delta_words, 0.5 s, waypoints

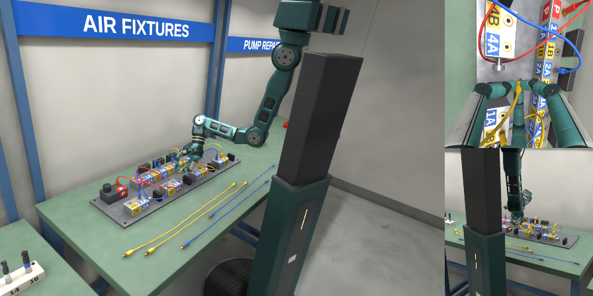R -118 647 1137, -45 89 -1, -47 -23 85, 6, tips 0 -12 150, 10 6 151, -9 5 151. Base. Camera 730, 5 41 91, 99 -12 0

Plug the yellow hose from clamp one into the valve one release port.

R up 120 near 40 tipaway 14 ccw 13 tipleft 19 open 23t500527481i466481469m534481469 B500500500
